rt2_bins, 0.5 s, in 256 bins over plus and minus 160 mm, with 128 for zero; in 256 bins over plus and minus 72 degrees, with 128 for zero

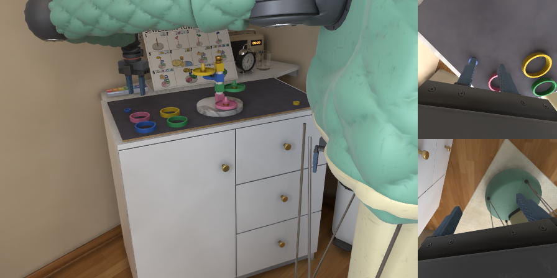R 441 -82 656, -14 10 -98, -56 -83 0, 110. L 802 576 884, 1 -1 -100, -54 -84 0, 43. Camera -634 472 1329, 90 -11 -42, -13 -99 -3

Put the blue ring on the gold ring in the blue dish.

0 128 128 128 128 128 128 0 124 156 112 128 128 128 155
